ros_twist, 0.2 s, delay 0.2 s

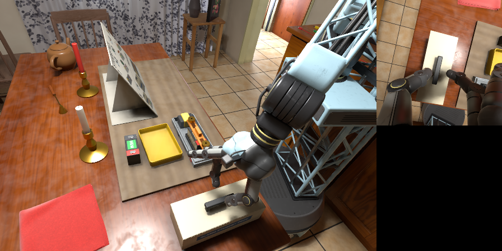R 534 450 150, 31 10 -94, 46 -88 6, 33, tips 0 -29 176, 30 124 158, 0 27 178, -30 125 157. Camera 680 741 648, -10 -72 -68, -100 7 7

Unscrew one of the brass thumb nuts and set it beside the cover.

twist: {linear: {x: 0.004, y: -0.061, z: 0.034}, angular: {x: -0.06, y: 0.09, z: 0.89}}
gripper: {position: 0.034}
thumb: {thumb_x: 0.000, thumb_y: 0.000, thumb_z: 0.000}
index: {index_x: 0.000, index_y: 0.003, index_z: -0.005}
middle: {middle_x: 0.000, middle_y: 0.000, middle_z: 0.000}
ring: {ring_x: 0.000, ring_y: 0.000, ring_z: 0.000}
